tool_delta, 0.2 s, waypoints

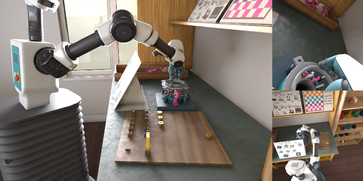R 203 337 1063, -1 100 0, 30 0 95, 96, tips 14 -16 122, 21 108 123, 3 105 123, -15 101 121, -28 113 95. Base. Camera 477, -1 34 94, 100 2 0

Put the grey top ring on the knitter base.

R502507510499500500497t497522505i500504498m501490501r501489501l500500500 B500500500
